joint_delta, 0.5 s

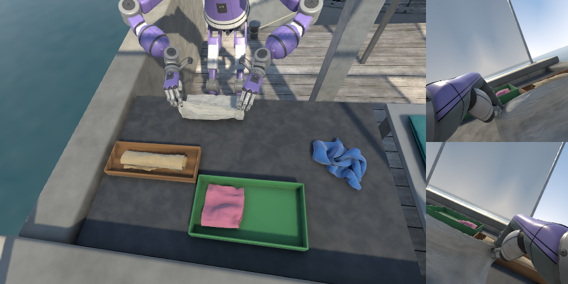R joints 112 41 -108 95 -6 -42 116, 685 -105 922, 56 25 -79, 82 0 57, 0, tips 14 42 125, 20 51 126, 4 49 125, -12 47 122. L joints 100 50 -91 94 -7 -30 108, 684 157 921, 54 -32 -78, -82 0 -57, 0, tips 14 -46 122, 19 -54 125, 5 -54 124, -13 -50 122. Torso joints 399. Base. Camera 1300 208 1647, -51 -17 -85, -15 98 -11

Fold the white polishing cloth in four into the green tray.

R522525463607569414459500t504528487i499482491m501493497r500501500 L528541443612566409463500t504483492i500514494m500504498r500500500 T501 B500500500
